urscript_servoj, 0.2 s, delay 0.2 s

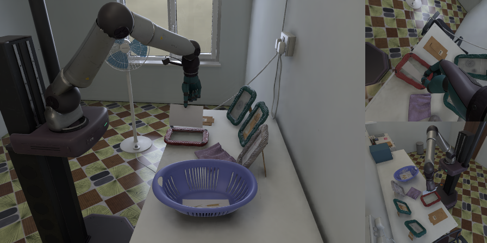R joints 8 44 57 90 -33 61 -37, 466 240 175, 0 -47 -88, -1 88 -47, 0, tips 22 51 120, 21 63 127, 6 44 74, -10 40 66, -21 39 60. Torso joints 667. Camera 602 -779 617, -14 88 -45, 99 14 -2
servoj([0.1401, 0.7664, 0.9887, 1.5649, -0.5712, 1.0583, -0.6438])
rq_move(255)
set_thumb([0.022, 0.051, 0.120])
set_index([0.021, 0.063, 0.127])
set_middle([0.006, 0.044, 0.074])
set_ring([-0.010, 0.040, 0.066])
set_little([-0.021, 0.039, 0.060])
set_torso([0.667])

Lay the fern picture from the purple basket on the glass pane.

servoj([0.0437, 0.8251, 0.8983, 1.5644, -0.6434, 1.0230, -0.5830])
set_thumb([0.022, 0.054, 0.119])
set_index([0.021, 0.060, 0.126])
set_middle([0.006, 0.044, 0.075])
set_ring([-0.010, 0.040, 0.067])
